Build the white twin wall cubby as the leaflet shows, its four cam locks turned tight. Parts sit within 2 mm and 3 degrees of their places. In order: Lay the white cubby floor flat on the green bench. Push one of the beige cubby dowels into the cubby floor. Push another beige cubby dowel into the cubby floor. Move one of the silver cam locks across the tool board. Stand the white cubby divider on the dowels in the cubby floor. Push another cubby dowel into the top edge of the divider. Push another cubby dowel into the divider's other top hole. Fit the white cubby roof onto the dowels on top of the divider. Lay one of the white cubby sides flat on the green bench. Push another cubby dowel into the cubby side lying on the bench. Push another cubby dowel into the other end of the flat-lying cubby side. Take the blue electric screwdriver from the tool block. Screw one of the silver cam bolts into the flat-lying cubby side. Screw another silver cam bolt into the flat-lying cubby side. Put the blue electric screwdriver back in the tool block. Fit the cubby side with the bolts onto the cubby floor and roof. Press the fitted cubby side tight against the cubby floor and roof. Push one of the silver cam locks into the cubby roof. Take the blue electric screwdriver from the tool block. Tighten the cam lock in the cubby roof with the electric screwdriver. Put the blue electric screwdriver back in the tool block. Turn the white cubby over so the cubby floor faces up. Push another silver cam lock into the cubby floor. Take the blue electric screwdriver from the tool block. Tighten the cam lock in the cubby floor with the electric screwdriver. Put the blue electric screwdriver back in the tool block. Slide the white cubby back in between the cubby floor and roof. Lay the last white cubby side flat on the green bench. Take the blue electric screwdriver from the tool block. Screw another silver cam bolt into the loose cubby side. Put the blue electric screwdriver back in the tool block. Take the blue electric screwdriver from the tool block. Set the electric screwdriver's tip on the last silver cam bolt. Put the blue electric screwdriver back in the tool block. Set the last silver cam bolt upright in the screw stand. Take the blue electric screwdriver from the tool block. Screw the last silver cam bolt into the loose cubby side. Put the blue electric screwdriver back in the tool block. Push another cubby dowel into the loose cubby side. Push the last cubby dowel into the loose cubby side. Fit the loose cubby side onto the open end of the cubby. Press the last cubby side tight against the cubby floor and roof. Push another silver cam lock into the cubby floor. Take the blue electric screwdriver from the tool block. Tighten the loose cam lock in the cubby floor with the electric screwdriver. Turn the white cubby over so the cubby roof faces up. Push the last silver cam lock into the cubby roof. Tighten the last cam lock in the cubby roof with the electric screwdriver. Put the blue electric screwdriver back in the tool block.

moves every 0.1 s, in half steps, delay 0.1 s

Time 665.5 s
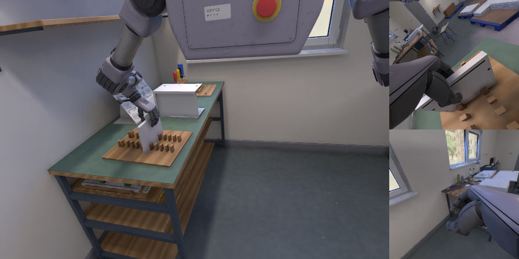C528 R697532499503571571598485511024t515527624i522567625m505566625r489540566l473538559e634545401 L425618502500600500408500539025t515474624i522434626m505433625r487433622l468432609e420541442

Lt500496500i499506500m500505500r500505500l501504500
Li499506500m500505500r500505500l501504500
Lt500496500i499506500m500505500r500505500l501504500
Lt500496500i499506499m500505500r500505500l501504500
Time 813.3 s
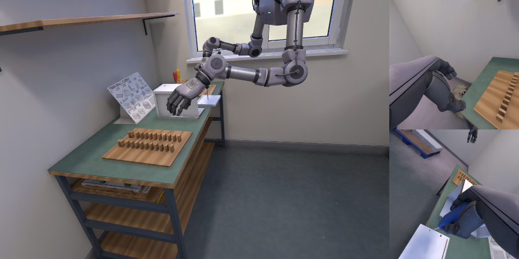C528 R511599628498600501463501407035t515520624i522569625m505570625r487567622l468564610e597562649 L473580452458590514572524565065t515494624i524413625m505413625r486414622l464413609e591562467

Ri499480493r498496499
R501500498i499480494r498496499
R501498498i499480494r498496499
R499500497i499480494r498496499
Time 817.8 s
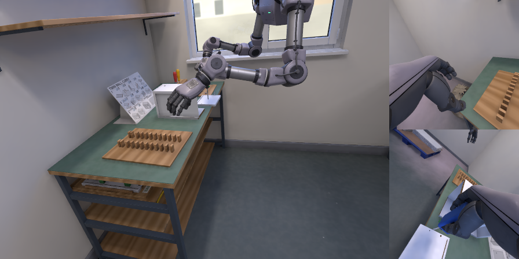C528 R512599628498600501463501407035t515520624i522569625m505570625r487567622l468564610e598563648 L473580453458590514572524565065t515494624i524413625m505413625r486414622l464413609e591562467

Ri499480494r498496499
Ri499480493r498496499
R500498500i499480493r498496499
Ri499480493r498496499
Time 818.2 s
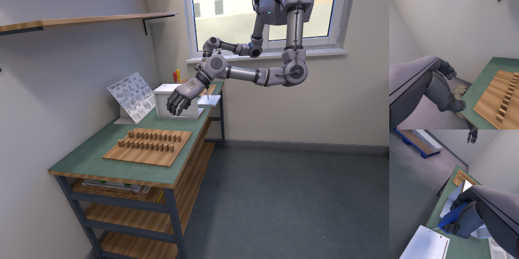C528 R512599627498600501463501407035t515520624i522569625m505570625r487567622l468564610e598563648 L473580452458590514572524565065t515494624i524413625m505413625r486414622l464413609e591562467

Ri499480494r498496499
Ri499480494r498496499
Ri499480494r498496499
Ri499480493r498496499
Ri499480493r498496499
Ri499480493r498496499
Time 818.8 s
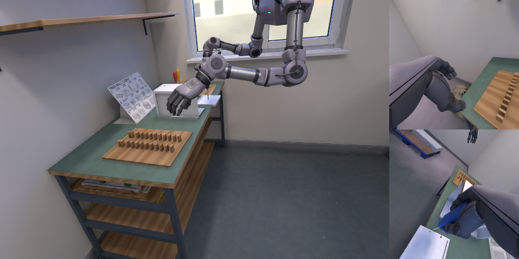C528 R512599627498600501463501407035t515520624i522569625m505570625r487567622l468564610e598563648 L473580452458590514572524565065t515494624i524413625m505413625r486414622l464413609e591562467

R498498504i499480494r498497499
R499498508i499480494r498497499
Ri499480494r498496499
Ri499480493r498497499
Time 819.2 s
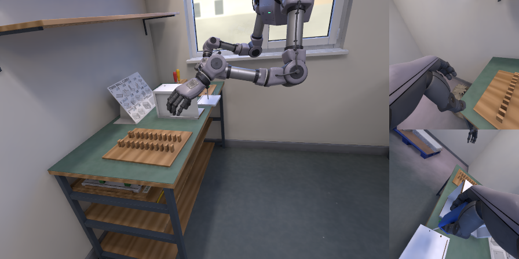C528 R511599628498600501463501407035t515520624i522569625m505570625r487568622l468564610e598562649 L473580453458590514572524565065t515494624i524413625m505413625r486414622l464413609e591562467

Ri499480493r498497499
Ri499480493r498497499
Ri499480494r498497500
Ri499480494r498497500
Ri499480494r498497500
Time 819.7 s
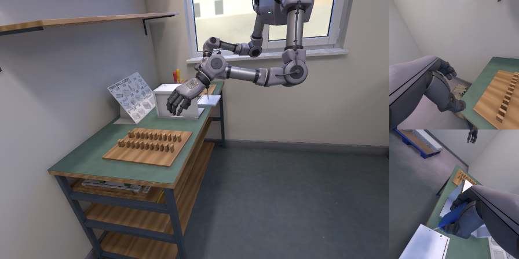C528 R511599628498600501463501407035t515520624i522569625m505570625r487568622l468564610e598562649 L473580452458590514572524565065t515494624i524413625m505413625r486414622l464413609e591562467

Ri499480493r498496499
Ri499480493r498495499
Ri499480493r498495499
Ri499480494r498496499
Ri499480494r498496499
R501498498i499480494r498496499
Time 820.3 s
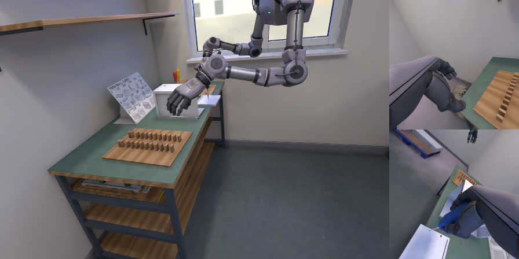C528 R511599628498600501463501407035t515520624i522569625m505570625r487568622l468564610e598562649 L473580452458590514572524565065t515494624i524413625m505413625r486414622l464413609e591562467

R502500496i499480494r498496499
Ri499480493r498496499
R499498497i499480493r498496499
R499498497i499480493m500484493r498496499
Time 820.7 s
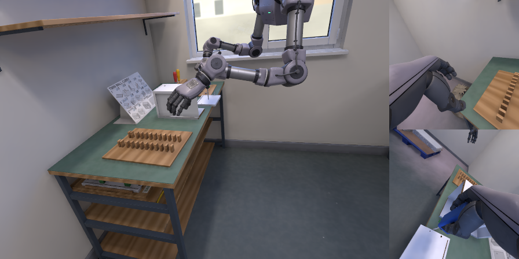C528 R512599627498600501463501407035t515520624i522569625m505570625r487568622l468564610e598563648 L473580452458590514572524565065t515494624i524413625m505413625r486414622l464413609e591562467

Ri499480494r498496499
R501500498i499480494r498496499
R501502498i499480494r498496499
R501502498i499480494r498496499
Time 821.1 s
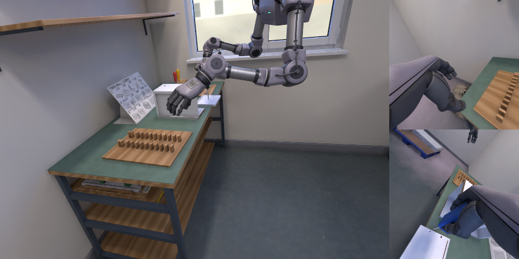C528 R512599627498600501463501407035t515520624i522569625m505570625r487568622l468564610e598563648 L473580453458590514572524565065t515494624i524413625m505413625r486414622l464413609e591562467

R500504500i499480494r498496499
R499504502i499480494r498496499
Ri499480494r498496499
Ri499480494r498496499
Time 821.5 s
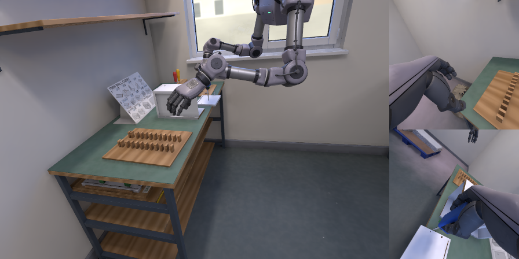C528 R512600627498600501463501407035t515520624i522569625m505570625r487568622l468564610e598563647 L473580452458590514572524565065t515494624i524413625m505413625r486414622l464413609e591562467

Rt504539486i499480494r498496499
Ri499480494r498496499
R500498500i499480494r498496499
Ri499480494r498496499
Ri499480494r498496499
Ri499480494r498496499
R500496506500502500500i499480494r498496499
R493492543503514503500i499480494r498496499
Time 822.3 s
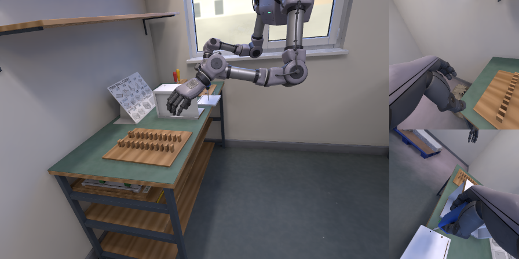C528 R512600627498600501463500407035t515520624i522569625m505570625r487568622l468564610e598563648 L473580452458590514572524565065t515494624i524413625m505413625r486414622l464413609e591562467

R489488584504528506500i499480494r498496499
R488486608505536509500i499480493r498496499
R486486607505536509500i499480494r498496499
R485486604505538509500i499480494r498496499
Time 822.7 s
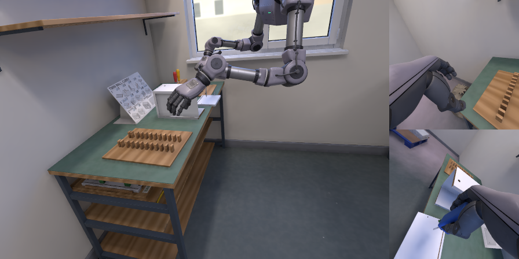C528 R509598647494600505442501418035t515520624i522569625m505569625r487568622l468564610e604551667 L473580453458590514572524565065t515494624i524413625m505413625r486414622l464413609e591562467

R484486606507538509500i499480494m500485494r498496499
R487486605507536509500i499480494r498496499
R486486602505536509500i499480494r498496499
R486486607507538509500i499480494r498496499
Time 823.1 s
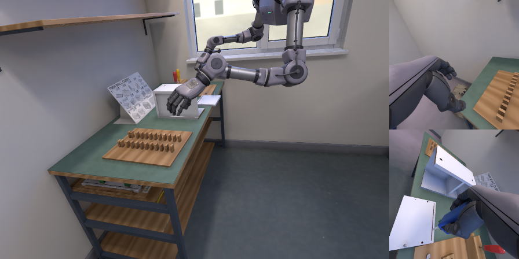C528 R505595670490599511422500437035t515520624i522569625m505570625r487567622l468564610e608536682 L473580452458590514572524565065t515494624i524413625m505413625r486414622l464413609e591562467

R485486604507536509500i499480494r498496499
R486488602507536509500i499480493r498496499
R485486604508536508500i499480493r498496499
R486486607508536508500i499480494r498496499
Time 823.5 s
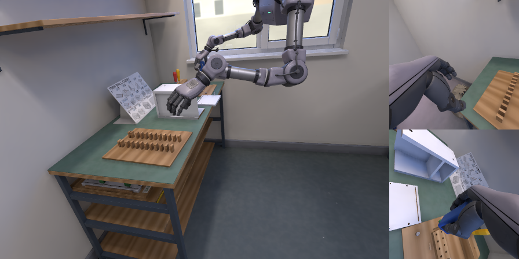C528 R502593692488598518408497460035t515520624i522569625m505569625r487567622l468564610e608527688 L473580452458590514572524565065t515494624i524413625m505413625r486414622l464413609e591562467

R484486606507538509500i499480494r498496499
R484488602507536509500i499480494r498496499
R485492593506534507500i499480494r498496499
R490506567505522504500i499480494r498496499
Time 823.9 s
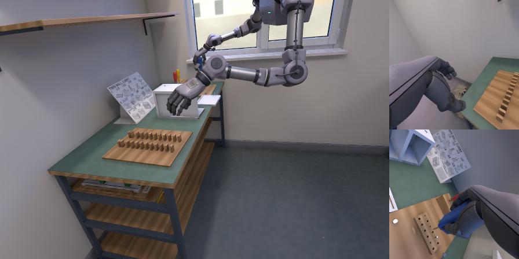C528 R499590714488596525401492485035t515520624i522569625m505570625r487567622l468564610e605527688 L473580452458590514572524565065t515494624i524413625m505413625r486414622l464413609e591562467

R492522540503512503500i499480494r498496499
R495524517502506501500i499480494r498496499
R496514509i499480494r498496499
Ri499480494r498496499
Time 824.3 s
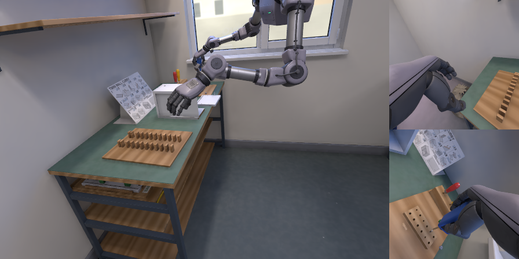C528 R497594720489596526401491491035t516520624i522569625m505570625r487567622l468564610e602533685 L473580452458590514572524565065t515494624i524413625m505413625r486414622l464413609e591562467

R499500502502500501500i499480494r498496499
Ri499480494r498496499
Ri499480494r498496499
Ri499480494r498496499
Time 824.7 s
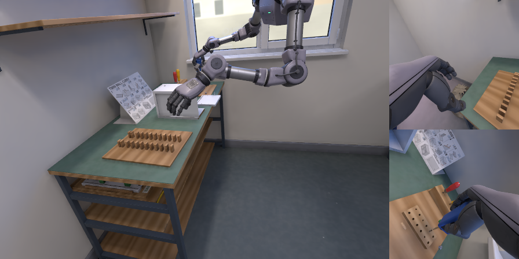C528 R497595720489596527401491491035t515520624i522569625m505570625r487567622l468564610e602533684 L473580452458590514572524565065t515494624i524413625m505413625r486414622l464413609e591562467

Rt503539486i499480494r498496499
Ri499480494r498496499
Ri499480494r498496499
Ri499480494r498496499
Ri499480494r498496499
R500498500i499480494r498496499
R499506502i499480494r498496499
R498512504i499480494r498496499
R498516504i499480494r498496499
R500516506i499480494r498496499
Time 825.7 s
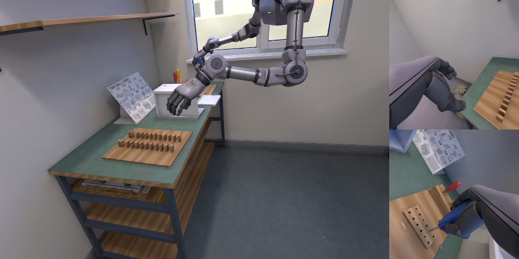C528 R497596721489596527401491491035t515520624i522569625m505570625r487567622l468564610e601535683 L473580452458590514572524565065t515494624i524413625m505413625r486414622l464413609e591562467

R500512504i499480494r498496499
Ri499480494r498496499
R499500502i499480494r498496499
Ri499480494r498496499
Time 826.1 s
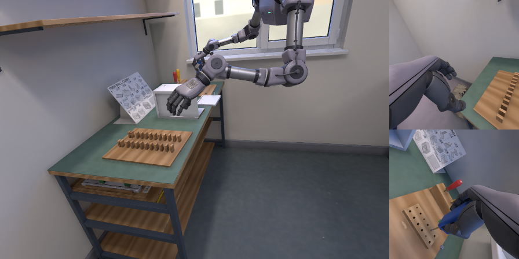C528 R497599721489596527401491491035t515520624i522569625m505570625r487567622l468564610e600536682 L473580452458590514572524565065t515494624i524413625m505413625r486414622l464413609e591562467

R499502502i499480494r498496499
R499504502i499480494r498496499
Ri499480494r498496499
R502506501i499480494r498496499
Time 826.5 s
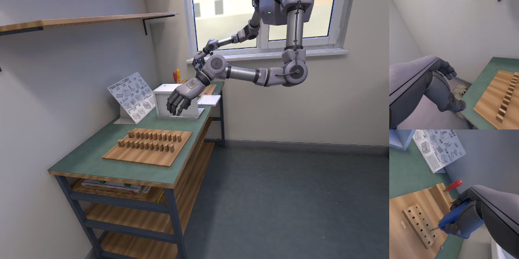C528 R497599722488596527401491491035t515520624i522569625m505570625r487567622l468564610e600537682 L473580452458590514572524565065t515494624i524413625m505413625r486414622l464413609e591562467

Ri499480494r498496499
R502508501i499480494r498496499
R502508501i499480494r498497499
R502510501i499480494r498497500
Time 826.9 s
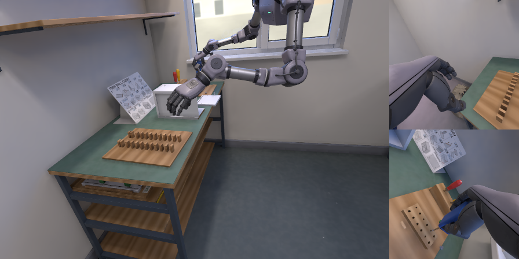C528 R497599722488595527401490491035t515520624i522569625m505569625r487567622l468564610e600537682 L473580453458590514572524565065t515494624i524413625m505413625r486414622l464413609e591562467

Ri499480494r498497500
Ri499480494r498497500
Ri499480494r498496499
Ri499480494r498496499
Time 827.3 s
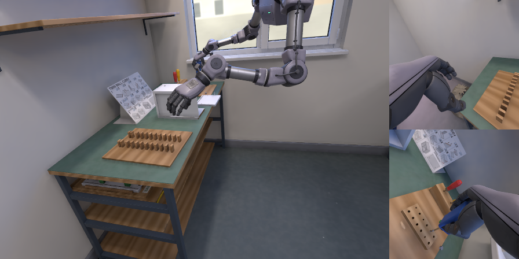C528 R497599722488595528401490491035t515520624i522569625m505569625r487567622l468564610e599537681 L473580453458590514572524565065t515494624i524413625m505413625r486414622l464413609e591562467

Ri499480494r498496499
Ri499480494r498497499
R504508502i499480494r498497500
R504502500i499480494r498497500
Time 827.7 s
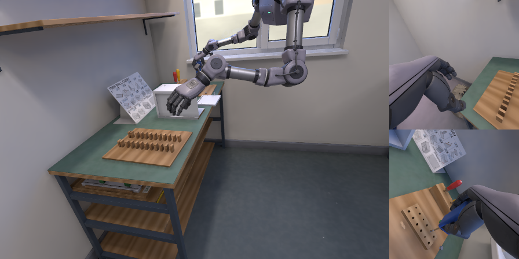C528 R497599722488595528401490491035t515520624i522569625m505569625r487567622l468564610e599537682 L473580453458590514572524565065t515494624i524413625m505413625r486414622l464413609e591562467

R505498498i499480494r498497500
R503492497i499480493r498496499
R502486496i499480493r498496499
R502482496i499480494r498496499
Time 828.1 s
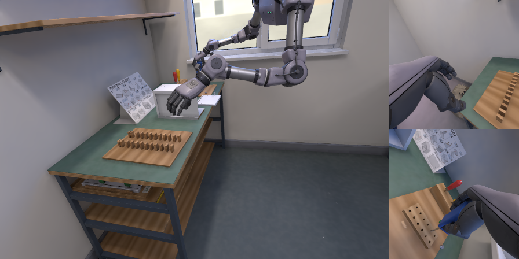C528 R498598721489596527401491491035t515520624i522569625m505569625r487567622l468564610e601536683 L473580452458590514572524565065t515494624i524413625m505413625r486414622l464413609e591562467

R502478496i499480494r498496499
R502476496i499480494r498496499
R502474496i499480494r498496499
R502480496i499480494r498496499
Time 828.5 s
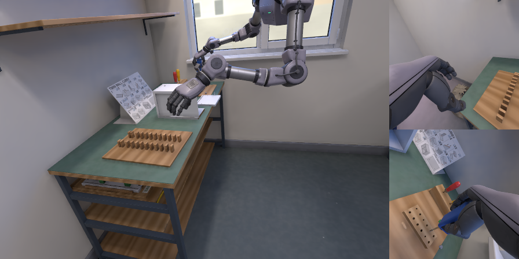C528 R498594720489596527401491491035t515520624i522569625m505569625r487567622l468564610e603532685 L473580452458590514572524565065t515494624i524413625m505413625r486414622l464413609e591562467

R501488498i499480494r498496499
Ri499480494r498496499
Ri499480493r498496499
Ri499480493r498496499
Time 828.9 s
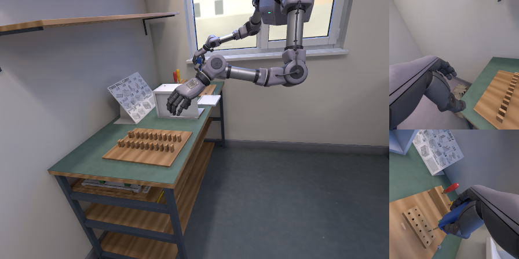C528 R498592720489596527401491491035t515520624i522569625m505570625r487567622l468564610e603530686 L473580452458590514572524565065t515494624i524413625m505413625r486414622l464413609e591562467

Ri499480494r498496499
R500498500i499480494r498496499
Ri499480494r498496499
Ri499480494r498496499
Ri499480494r498496499
Ri499480494r498496499
Ri499480493r498496499
R500500500i499480493r498496499
R499506502i499480494r498496499
